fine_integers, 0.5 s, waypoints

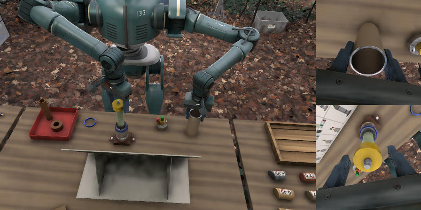R 454 -5 986, 0 1 -100, -61 -79 -1, 69. L 402 308 868, -1 0 -100, -20 -98 0, 53. Base. Camera 1058 124 1633, -69 2 -73, -1 100 4
45419,-504,98592,-29611,10109,77,6883,40167,30777,86774,-31224,3114,199,5283,0,0,0

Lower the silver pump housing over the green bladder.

43813,-3662,104867,-29612,10087,76,7690,41011,27657,94258,-31231,3104,202,4295,1,-1,-3
